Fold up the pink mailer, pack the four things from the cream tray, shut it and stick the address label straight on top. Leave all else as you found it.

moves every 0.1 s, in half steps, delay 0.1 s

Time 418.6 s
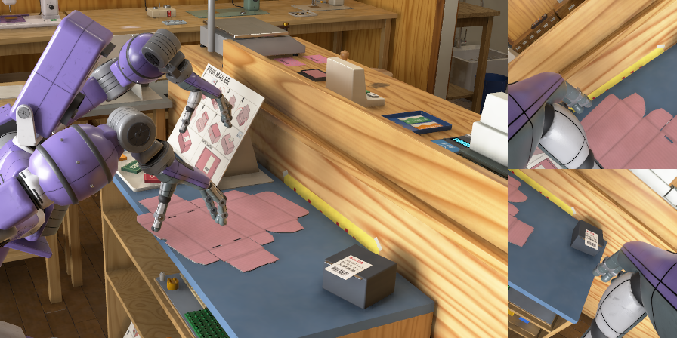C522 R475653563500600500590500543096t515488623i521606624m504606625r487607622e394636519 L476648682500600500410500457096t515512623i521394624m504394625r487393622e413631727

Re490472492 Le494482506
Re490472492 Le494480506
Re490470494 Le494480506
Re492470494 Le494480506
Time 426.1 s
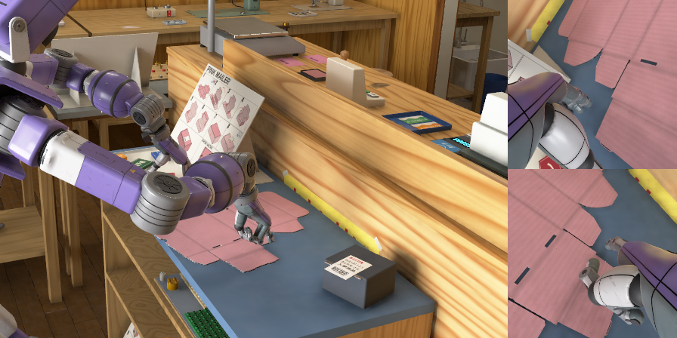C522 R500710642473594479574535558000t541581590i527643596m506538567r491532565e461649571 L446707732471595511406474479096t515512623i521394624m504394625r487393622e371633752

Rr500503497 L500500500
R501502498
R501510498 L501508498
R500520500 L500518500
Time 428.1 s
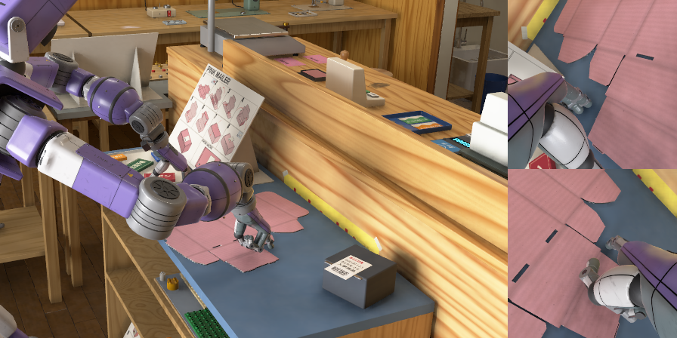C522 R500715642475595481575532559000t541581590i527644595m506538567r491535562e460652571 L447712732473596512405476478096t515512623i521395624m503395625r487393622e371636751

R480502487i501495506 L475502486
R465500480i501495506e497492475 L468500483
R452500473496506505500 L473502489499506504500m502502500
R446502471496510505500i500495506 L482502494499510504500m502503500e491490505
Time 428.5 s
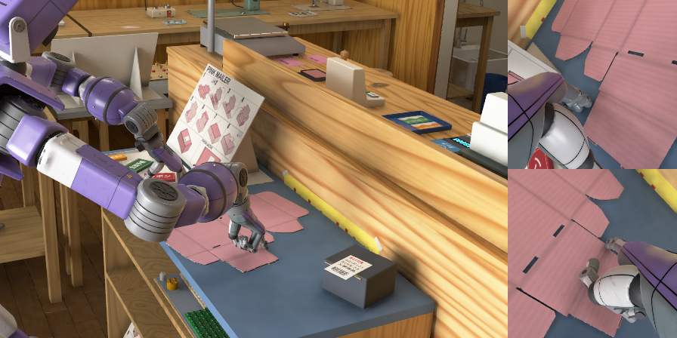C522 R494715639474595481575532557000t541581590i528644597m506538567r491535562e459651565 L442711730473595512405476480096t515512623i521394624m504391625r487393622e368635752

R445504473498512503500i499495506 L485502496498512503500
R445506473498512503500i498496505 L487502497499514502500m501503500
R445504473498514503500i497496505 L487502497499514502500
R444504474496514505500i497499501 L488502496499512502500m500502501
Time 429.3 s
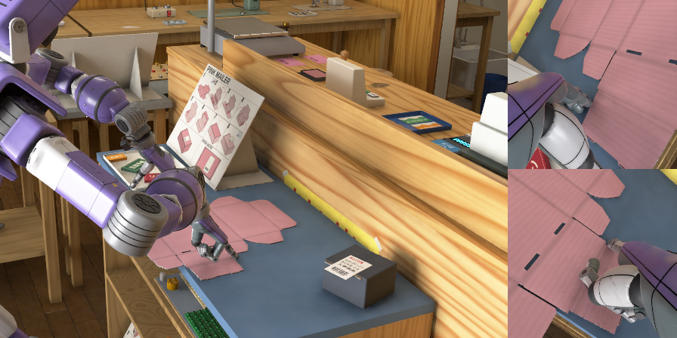C522 R472715629470594485584533543000t541581590i525648591m506538567r491535562e452651551 L437711728475595517403475497096t515512623i521394624m504393625r487393622e363634753

R476500492i506501497 Lm500502500
Ri505497504
Ri499494508
R500500500500500500500i495491512
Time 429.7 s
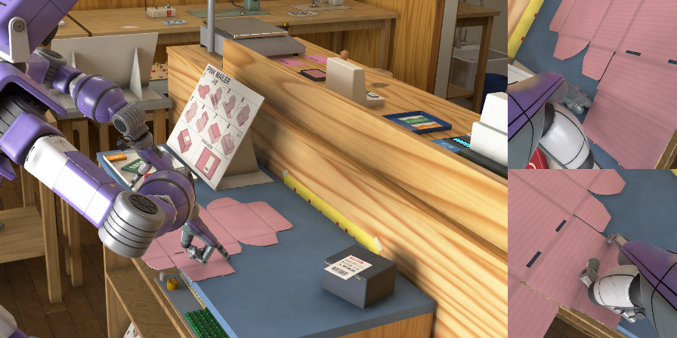C522 R469715628469594485585534541000t541581590i531648591m506538567r491535562e451650551 L437711728475595517403475499096t515512623i521394624m504394625r487393622e363633753

Ri492489513
Ri491488512
Ri492488512 Lm500500501
Ri495490510
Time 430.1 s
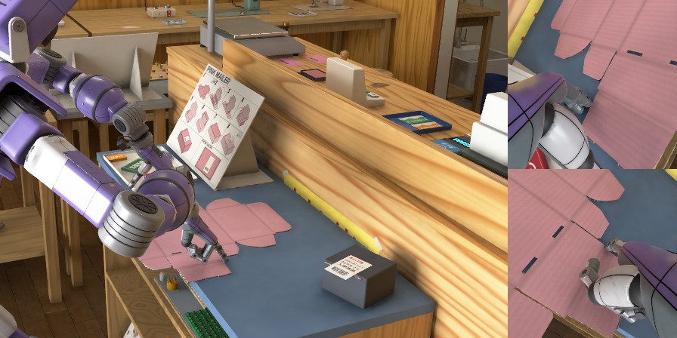C522 R470714628471595486585532541000t541581590i523641599m506538567r491535562e451650550 L436711728475595517403475499096t515512623i521394624m504394625r487393622e363633753

Ri500493507
R499506494i505497503 L500498500
R506490495500494503500i509500499 L502474497m500499500
R518474496504484498500i511502496 L506446489500502500500
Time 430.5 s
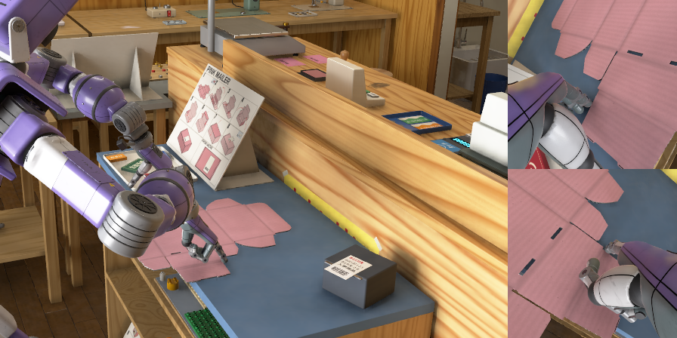C522 R470714628471595486585532543000t541581590i526640601m506538567r491535562e451649549 L436710728475595517403474499096t515512623i521394624m504394626r487393622e362633754

R531476496509474495500i509505493 L514444465498504496500
R536490495511470493500i499504496 L523464442495504494500m500500499
R538506497513468493500i494501499 L528486428493504492500e543504490
R540510498515466491500i493499502 L532496423493506492500
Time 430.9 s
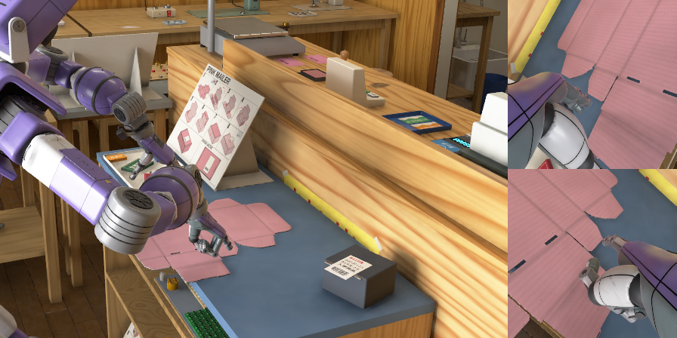C522 R477711627478597488575524561000t541581590i530644596m506538567r491535562e450646546 L441702717479597515402479502096t515512623i521394624m504394625r487393622e367631753

R539512495515468491500 L530500425493506492500
R538510494515468491500 L530500422493506492500
R536510495515468491500 L529502424493506492500
R539512495516466489500 L530500422493506492500e550516478
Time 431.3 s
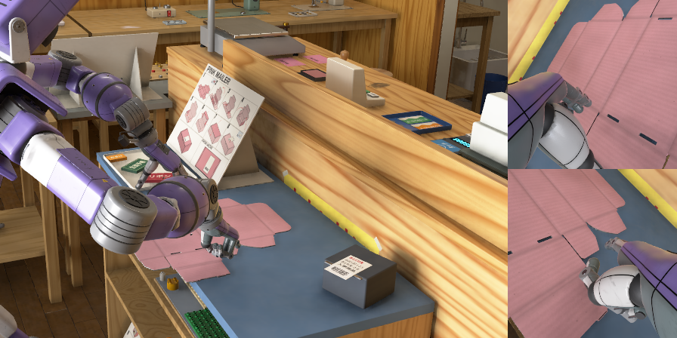C522 R485713627487599494560513579000t541581590i527643597m506538567r491535562e449645543 L447702702485598511402484508096t515512623i521394624m504394625r487393622e377635749

R539512495516468489500 L530500425492504491500e550514475
R541512493515468491500 L532500423492504491500
R539510495515466491500 L529502424493506492500
R539510495516466489500 L529500424495506491500
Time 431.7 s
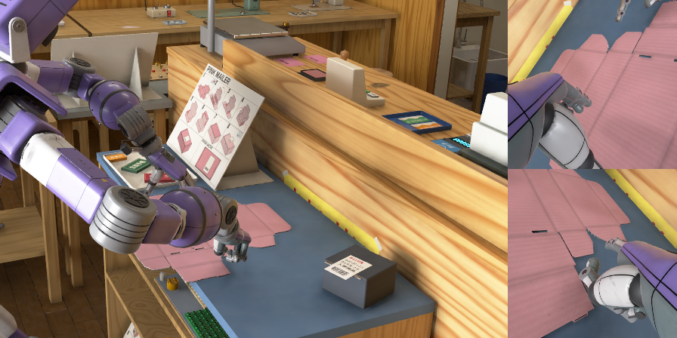C522 R494716626494600503540500592000t541581590i527643597m506538567r491535562e449645544 L453702685491599507401490512096t515512623i521394624m504394625r487393622e387638744

R539512495513468490500 L529500426495506491500
R539514495513468490500 L532500423492506491500e547518463
R541512496513468490500 L530504425492506491500e545518462
R540514498513466490500 L527512430493504492500e539524459
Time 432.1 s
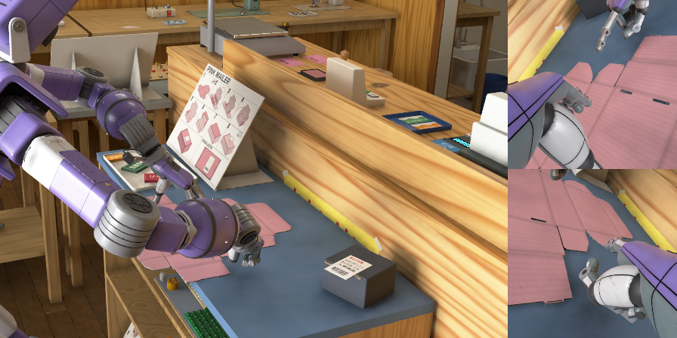C522 R502718625499599511518489598000t541581590i527643597m506538567r491535562e450650548 L460702670497600502401497516096t515512623i521394624m504394625r487393622e396643736

R543520503511464493500 L519536446495504494500e525534464
R541526509506466495500 L513556470e508538473
R527522511504476498500 L504556488e499534484
L502532497e496518492
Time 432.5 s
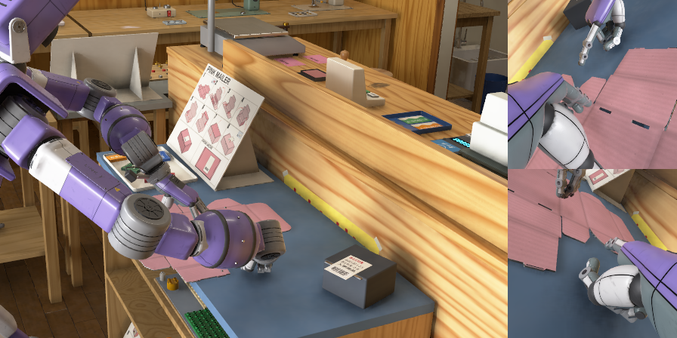C522 R510722627499598518496482598000t541581590i527643597m506538567r491535562e454656561 L463711662500600500402499518096t515512623i521394624m504394625r487393622e400649730

L498522499e495512496
L498516499500500497500e495510496
L496510499506500489500e493514499
L496498499512500479500e490518500
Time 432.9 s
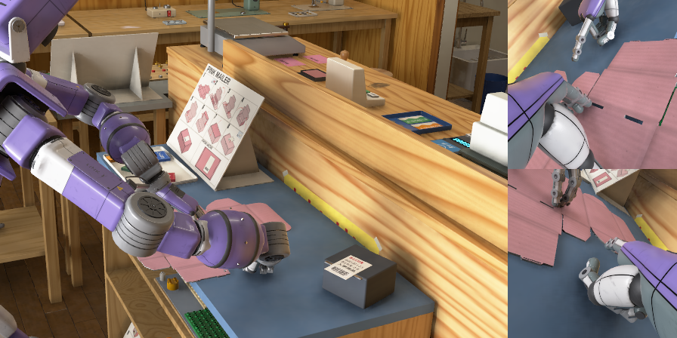C522 R510723627499598517495483598000t541581590i527643597m506538567r491535562e455656562 L463714662503600501402502518096t515512623i521394624m504394625r487393622e399652729

L491494495514500473500
L491492495513500470500
L490494497513500470500
L488496496515500471500
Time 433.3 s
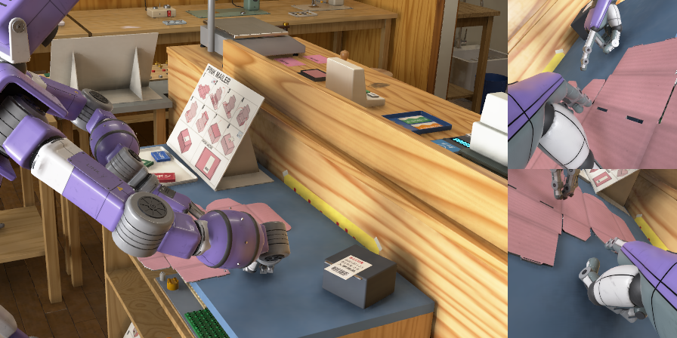C522 R510723627499598517495483598000t541581590i527643597m506538567r491535562e455656562 L462712661523597510404520519096t515513623i521394624m504394625r487393622e396657729

L488498496515500471500e489524491
L491498495513500470500e490522490
L491498495513500470500t501500500
L489500494515500471500
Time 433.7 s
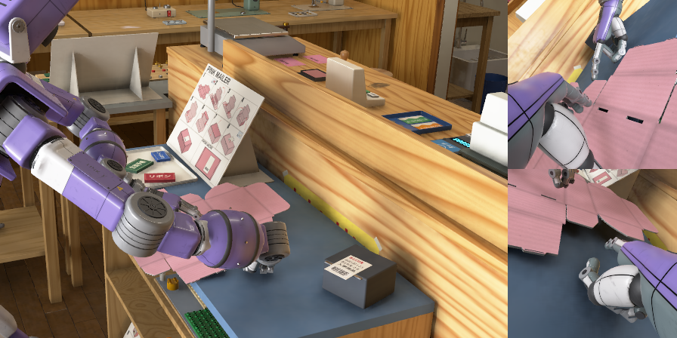C522 R510723627499598517495483598000t541581590i527643597m506538567r491535562e455656562 L461711660542589520410538522096t515513623i521394624m504394625r487393622e394661727

L492502497510500480500
hold
Lt502500500
hold
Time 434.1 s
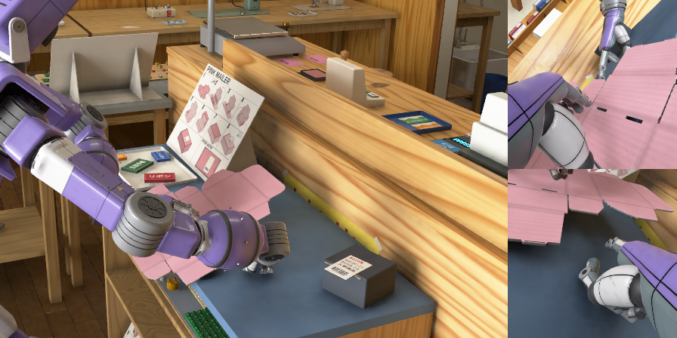C522 R510723627499598517495483598000t541581590i527643597m506538567r491535562e455656562 L460710660549584523413544523096t514513623i521394624m504394625r487393622e393664726

R500500503
R494500528500494500500
R487498559500488500500 Lt502499500
R483498578500484500500e518502549
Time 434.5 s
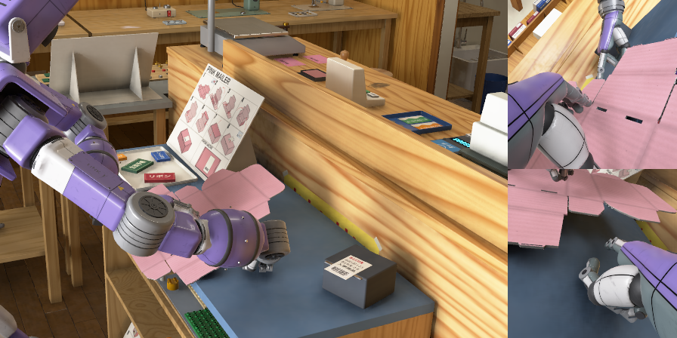C522 R509722632498598517491482598000t541581590i527643597m506538567r491535562e456656565 L460710660549584524413544524096t514513623i521394624m504394625r487393622e393664726

R484498579500484500500e517500553 Lt503499500
R483498581500484500500e516502558 L502502501
R482500575500484500500e512504560 Lt503498501
R488500551503490500500 L506502502495500509500t503497501
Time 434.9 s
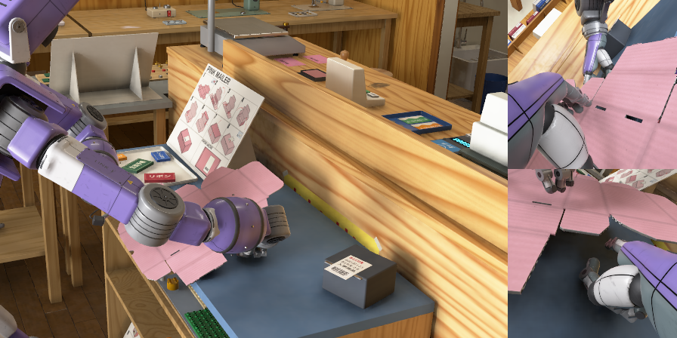C522 R505722648496598517480483596000t541581590i527643597m506538567r491535562e459657577 L460710660549584524413544524096t515512622i521394624m504394625r487393622e393664726

R496500525507500501500 L511504506490500520500
R499504504509504502500 L512506507486500527500t503496501e511472511
R499502502509504502500 L511506506485500529500e513470513
R499502504509504502500 L512506504485500529500t501497500e514472511
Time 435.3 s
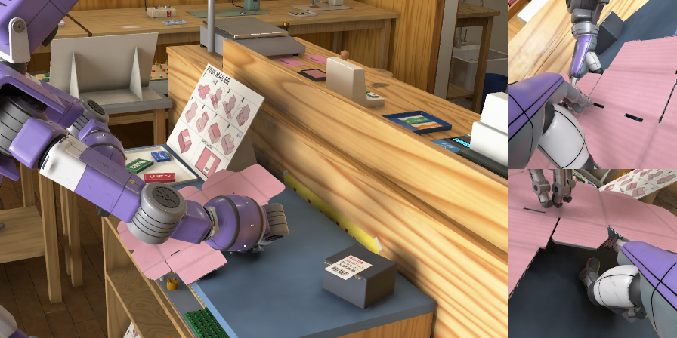C522 R505722652496597522481477595000t541581590i527643597m506538567r491535562e458658579 L461712661534593516407530520096t517510623i521394624m504394625r487393622e395659728

R499504504509506502500 L509508505485500529500t499499500e511476509
R499502504509506502500i500501499 L509508505485500529500t499499500e512474507
R499498504509504502500i500502498 L509510505487500530500t498502500
R499500504509504502500i500503497 L509512505487500530500t499503500m501500501
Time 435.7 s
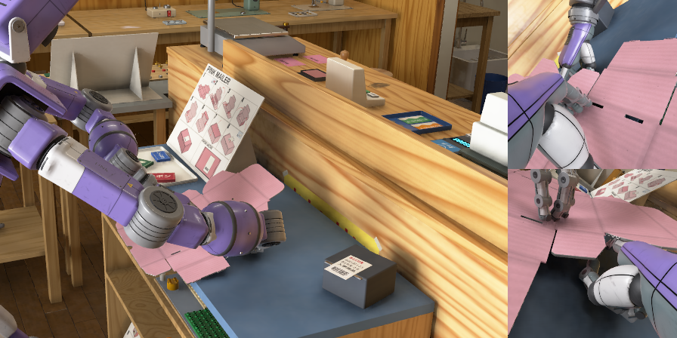C522 R504723653495596528484472595000t541581590i527643597m506538567r491535562e457660578 L462713661515599507403513518096t516509623i521394624m504393624r487393622e397654729

R499500504510504500500i500503497 L509510505487500530500t499503500
R499498504507502501500i501502497 L505486504490500523500m501500502
Ri502504494 L502454501
Ri503504494 L500434500m500501500e511458511
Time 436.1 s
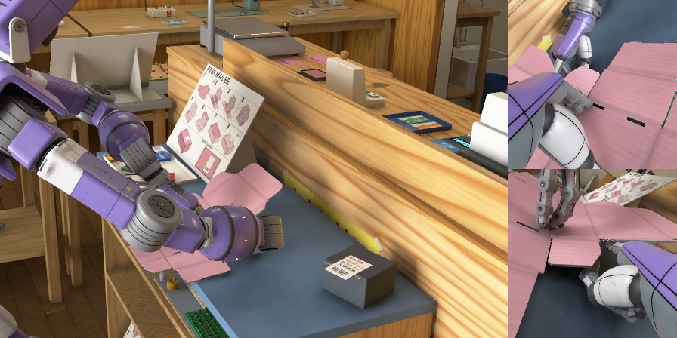C522 R504723654495595532486468594000t541581590i527644596m506538567r491535562e456662578 L463709662501600500402501518096t515512623i521394624m504394626r488393622e399649730

L500430500m500499499e513456510
Ri501504494 L500452500
Ri500504494 L500480500
Ri499504493
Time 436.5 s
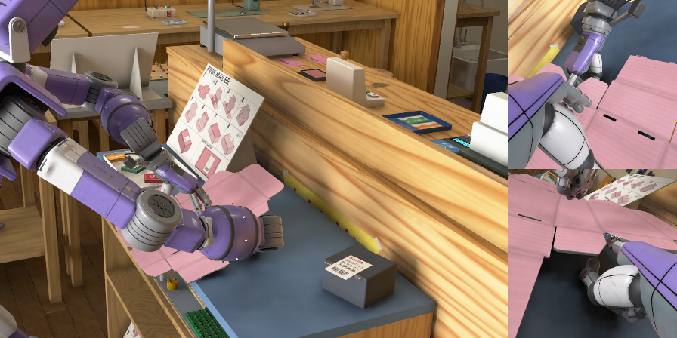C522 R504723654495595532486468594000t541581590i528648591m506538567r491535562e456662578 L463699662500600500402500518096t515512623i521394624m504393625r488393622e401643732

Ri497504493
Ri497503495
Ri498503495 Lt514492502i501494498m500498500
Ri500502496 Lt545465498i502485493m500487498r499493498
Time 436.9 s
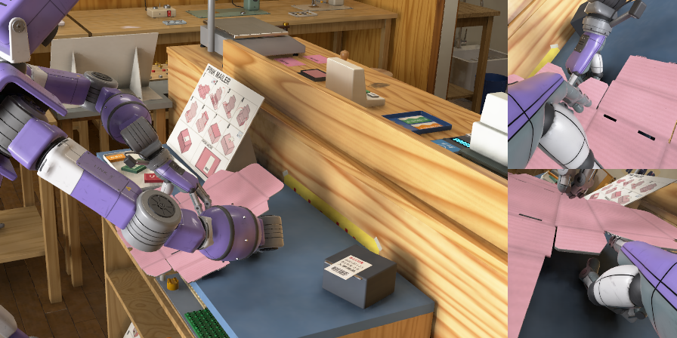C522 R504723654495595532486468594000t541581590i525651587m506538567r491535562e456662578 L463699662500600500402500518096t518511624i521393624m504393625r488393622e401643732

Ri503499501 Lt559434481i504470481m500477494r498484493
Ri505497504 Lt541414461i504470478m500465485r496470483
Ri504498504 Lt502418453i504477479m500471483
Ri503500500 Lt481447468i502490489m500482488r497480484
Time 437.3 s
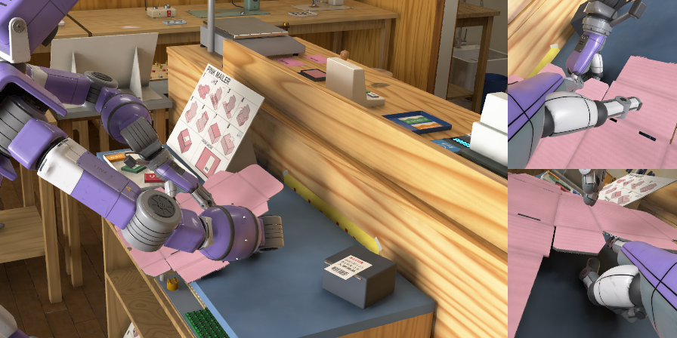C522 R504723654495595532486468594000t541581590i529647593m506538567r491535562e456662578 L463699662500600500402500518049t578423590i526361602m504357612r484365607e401643732

Ri500502497 Lt479473483m500490490
Ri497500499 Lt490492495m500494494r499494494
Ri494501499 L498502499t494496499
Ri494503496 L481520498501492493500
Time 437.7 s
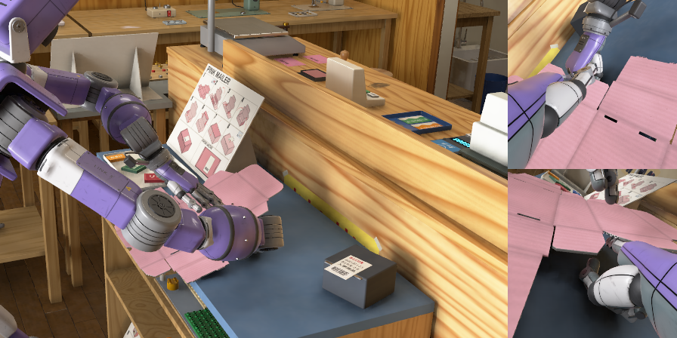C522 R504723654495595532486468594000t541581590i527646594m506538567r491535562e456662578 L463699662500600500402500518029t558397574i526359601m504347602r483355598e401643732

Ri495504493 L462540496499482484500t498500501
Ri500503495 L452552496499476482500t499500500
Ri505503496 L451554495500476480500
Ri509502496 L452554493500476480500e467564484
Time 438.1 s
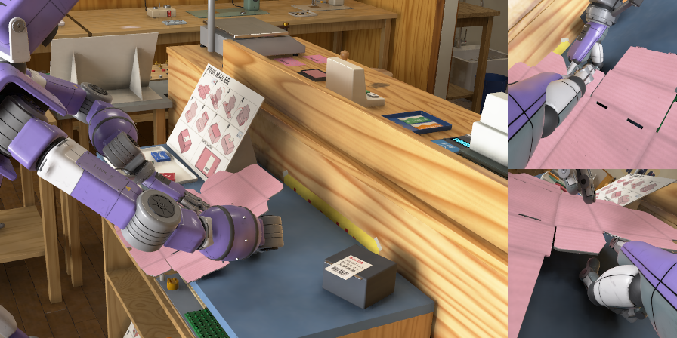C522 R504723654495595532486468594000t541581590i524650589m506538567r491535562e456662578 L455709661512599501401512503028t555396574i526359601m504346602r482355598e394655731

Ri509500500 L452554493500476480500e466562481
Ri506494508 L452554493500476480500e466562476
Ri501489514 L452552493502478481500
Ri495489513 L468546495500484487500
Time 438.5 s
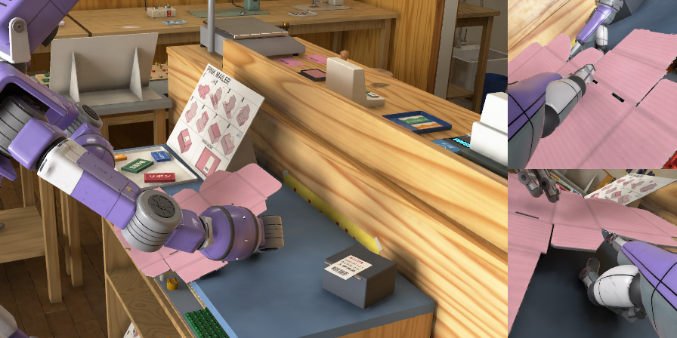C522 R504723654495595532486468594000t541581590i533645595m506538567r491535562e456662577 L446719660525597504404526487028t555396574i526359601m504346602r482355598e387668727

Ri491490511 L487538497
Ri487494505 L500532500
Ri488501499 L502530501m500500499
Ri494509490 L499532502m500502502r500499499
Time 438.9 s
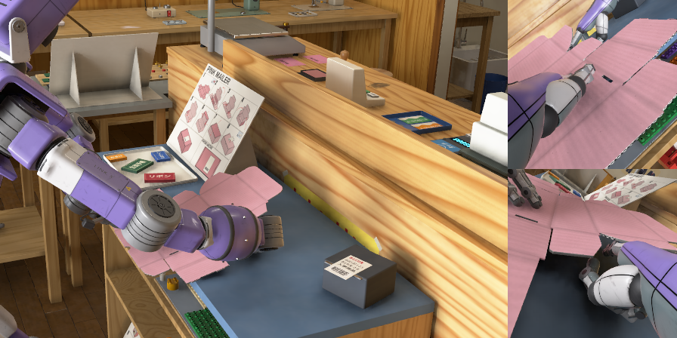C522 R504723654495595532486468594000t541581590i521635605m506538567r491535562e456662577 L444725660528596504406528483029t555396574i526359600m504345600r482355597e385671725

Ri503512487 L499534502i501498497e499504494
Ri513510488 L499528502i501499498m501502503r500501501
Ri514509487 Lm501503504r500503502
Ri513506490 Li500504503m501505506r500503503
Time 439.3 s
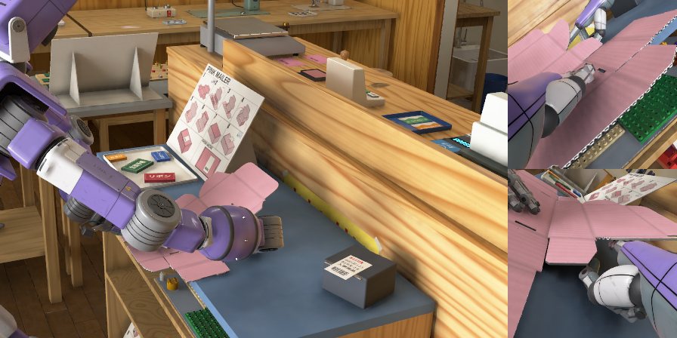C522 R504723653495595532486468594000t541581590i527648592m506538567r491535562e456662578 L444729660531595505406531483032t555396574i526355595m504343597r482353594e384673724

Ri512501497 Li501502500
Ri507495507 Li501504503m501506507r500502502
Ri500490513 Li501503501m501506507r500502503
Ri491490513 L498508499i501502500m501507508
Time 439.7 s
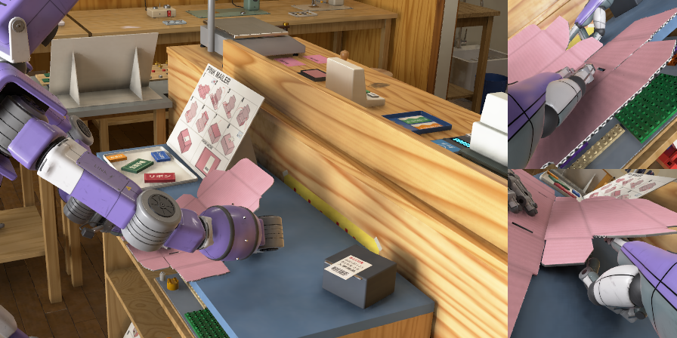C522 R504723654495595532487468594000t541581590i535646593m506538567r491535562e456662578 L444730660531595505406531483031t555396574i527356595m504344599r482354595e384673724

Ri487491510 Li501503502m501507508r500503503
Ri487495504 Li500502502m501508509r500504504
Ri489502496 Lr500504505
Ri495506493 Li500502503m501509510r500504504
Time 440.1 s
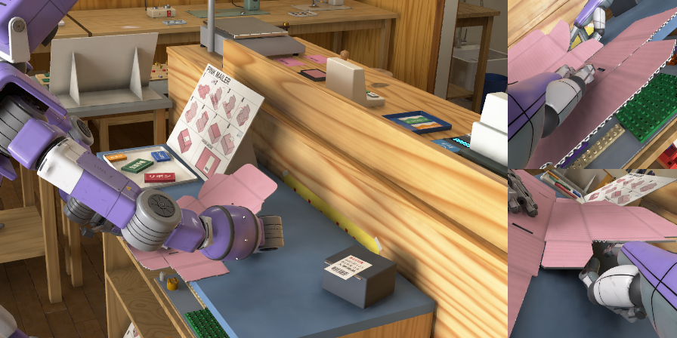C522 R504723654495595532486468594000t541581590i518636604m506538567r491535562e456662578 L444729660530595505406531483031t555396574i527356594m504344599r482354596e384673724

R494490501500496500500i504509490 Lr500504505
R482470504500488500500i513511488 Lm501509510
R469448501500480500500i514510487 Li500502503m502509510r500504505
R459438491498476499500i514508489 Lm502509510
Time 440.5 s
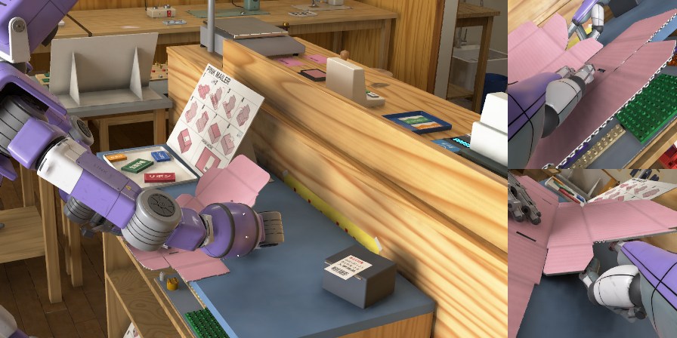C522 R501718654493595531480468592000t541580590i526648591m506538567r491535562e457660575 L445729660531595505407531483030t555396574i527357596m504345601r482355597e384673723

R452438478492476497500t499500500i513501496 Li500502503
R445448467486476495500t497498500i509502495 Li500503504m502509510
R440462463481480492500t498496502i502502497e501460443 Li500502503m502509509
R444480464475486490500t498500499i493503496 Li500502503
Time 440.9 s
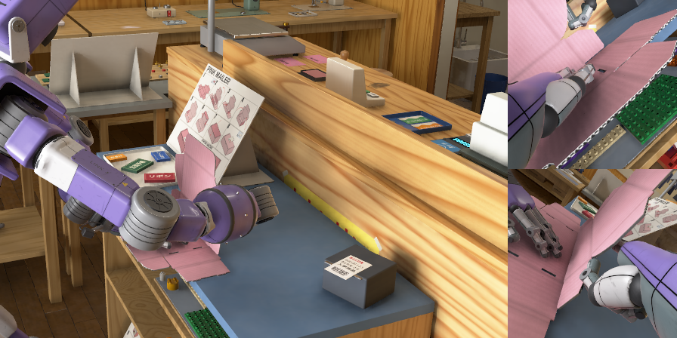C522 R490707648492597521464477591000t539579591i535649589m506538567r491535562e457653564 L444729660531595505407532483030t555396574i527357597m504346601r482355598e384673723

R452496468470492490500t501501499i487501499 Li500502503m502508508
R458506473469496488500i487496506 Lm503509509r501503503
R461512475467502487500t501502499i489489513 Li500501502
R466514479469510488500t501501500i498489514 Lm503510510
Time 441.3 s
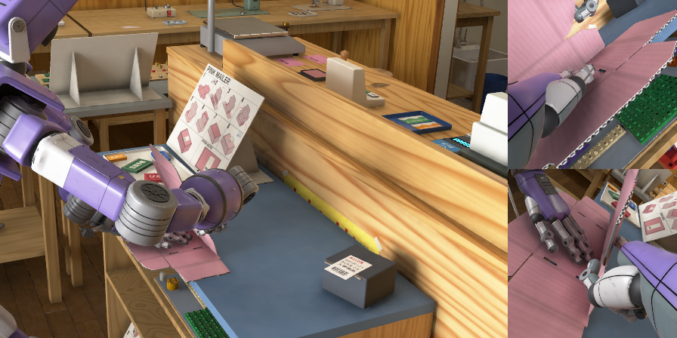C522 R481707641500600500462501592000t539580590i517648590m506538567r491535562e457647558 L445729660531595505407532483030t555396574i527357597m504346601r482355598e384673724

R471512482475512490500i509488514 Li500501501
R486506489486508495500t501500501i511489513
R496504495494502498500t497500498i511489512
Rt497498500i511490510
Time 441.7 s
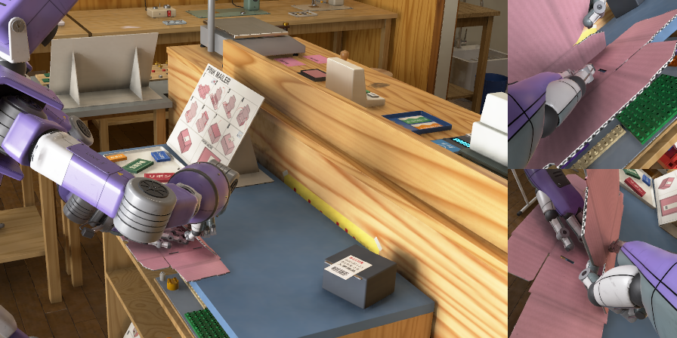C522 R477709639504599489468512594000t540579591i522642599m506538567r491535562e457646556 L445729660531595505407532483030t555396574i527356597m505346601r483355598e384673724

Rt498496501i511492507
Rt499495502i512494505
Rt499497500i512497502
Rt498500497i512499499
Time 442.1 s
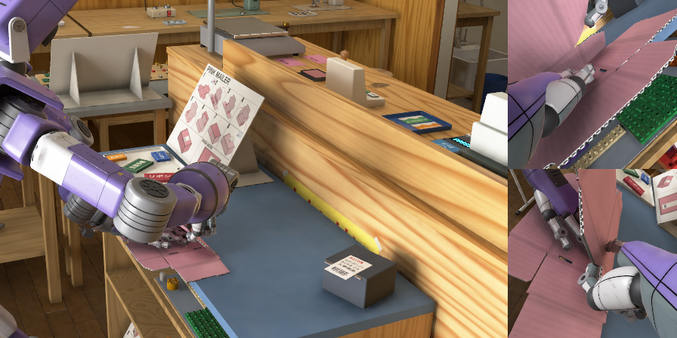C522 R477709639504599489469512594001t538574593i527642599m506538567r491535562e457646556 L445729660531595505407532483030t555396574i527357597m505346601r483356598e384673723

Li499501502m501510510r499502503
hold
R505500504506490502500 Li499501501
R516496512517484508500 Li499504504r499501502
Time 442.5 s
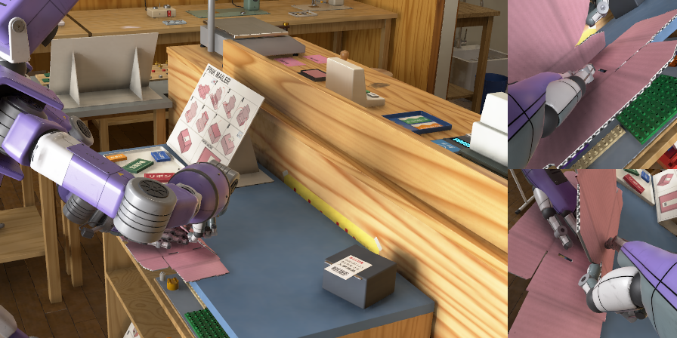C522 R478709638504599489468511594001t537575591i530643597m506538567r491535562e457646556 L444729660532595505407532483030t555396574i527357597m505346602r483355598e384673723

R527490518525482510500 Li499505505
R534488521530486510500t505501498i489501501 Li499501500m501510510
R540492523530494510500i488500502 Li499500499r500501501
R542496527530500513500t505501498i488500501 Li500499498
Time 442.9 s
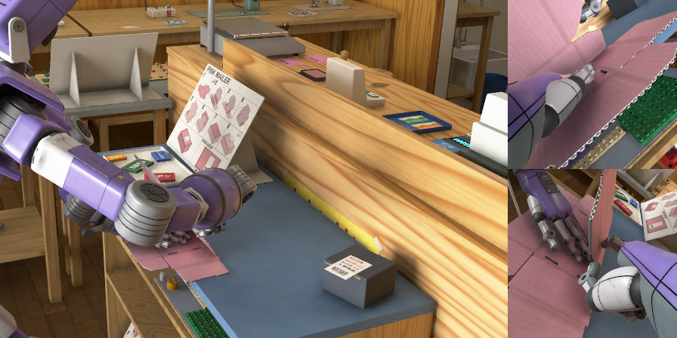C522 R483707642498600506460493592000t539575590i529643598m506538567r491535562e457648558 L445729660532595505407532483029t555396574i526358599m504347603r482356599e384673723

R548506532529508512500t503502498i496501499e505524536 Li500500498
R556520536525514510500i501503496e506526545 Li500500498r500501500
R562522508518514506500t502501499i504501498 Li500500497r500500499
R559512460509512502500t501500499i505502497 Lm501509509r500500499
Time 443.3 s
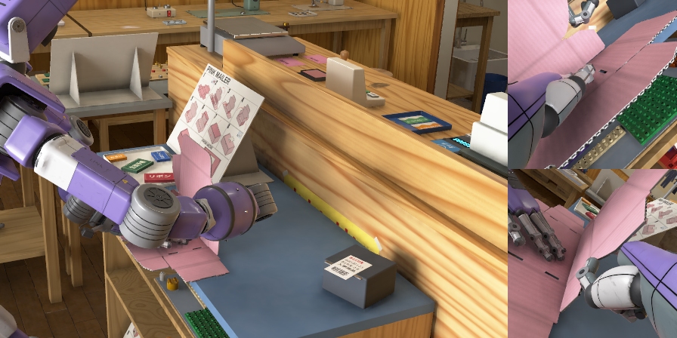C522 R494709649490596527468472591000t543577587i524642598m506538567r491535562e458654567 L445729660532595505407532484029t555396574i527357598m505347602r482356599e384673724

R557500420501508498500i503504495 Li500500496m501509509r500500499
R551494408497506498500i502505494 Li500498496r499500498
R545490406492504497500i501503496 Li500498500m501509509r499500498
R536486404488502496500i500500499e502470468 Li500497500r499499497
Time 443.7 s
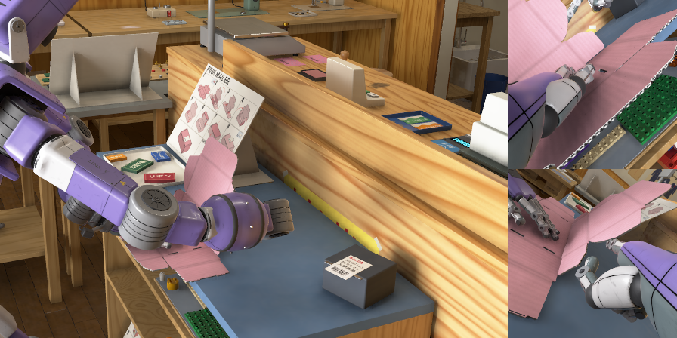C522 R505708631493596526472473592000t544577587i527646594m506538567r491535562e457652563 L444729660532595505407532484030t555396574i527356594m505347602r482356599e384673723

R517478409481496495500t499500501i500499502e499462459 Li500500502r499498496
R495470415473492492500i500498503e492456445 Li500502503r499497495
R475468425469490491500i500498502 Lr499497494
R466466436467490490500t499500500 Lr499496493
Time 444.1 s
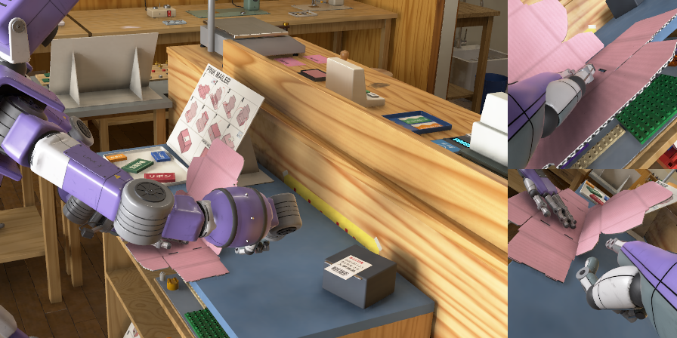C522 R505703613498599510467490594000t543577587i527644597m506538567r491535562e455644552 L444729660531595505407532484030t555396574i527356596m505346601r482354597e384673723

R470476454475492493500i500501498 Lr499496492
R486488479488496496500i501505494 Lr500496493
R498498496497498500500i501505494 Lm500510511r500499498
Lm500511511r501500500
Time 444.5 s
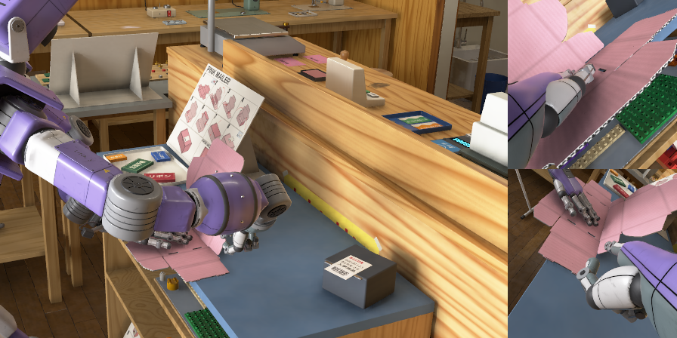C522 R501699606501600498464502593000t542577587i527645595m506538567r491535562e453640546 L444729660531595505407531483031t555396574i527356596m505346601r482352594e384673723

Rt501497504i499497503m500499503r500499503
Rt489456534i495456529m499514542r498511540 Lr500499499
Rt480432536i494453529m498552557r497549559 Lm500511512
Rt477433527i496461520m498556547r497556550 Li500502501
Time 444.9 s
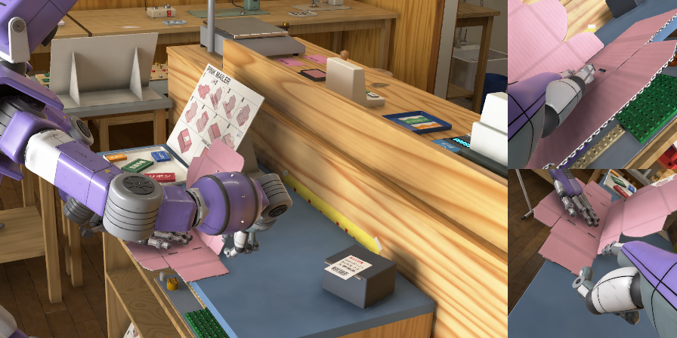C522 R501699607501600498464502593023t535543617i523612620m505550608r489545602e453640547 L444729660531595505407532484031t555396574i527356596m504346601r482353596e384673723

Rt480451507i498493504m499546517r499550521
Rt489470499i499504501m500526502r500528503 Lm501510510
Rm500515500r500519499 Li500502502m501510510
Rt498492498m500510500r500513498
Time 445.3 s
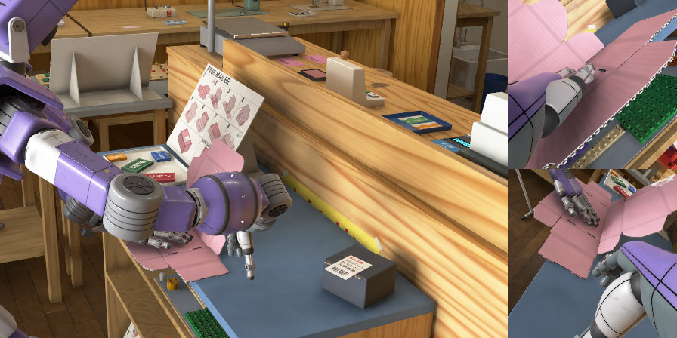C522 R501699607501600498464502593096t516491624i521606624m504602626r488600623e453640547 L444729660531595505407532484030t555396574i527357596m505346601r482353595e384673723

Lm500511511
Lm500512512
Rt500499500
Ri500501500 Lm500512512
hold
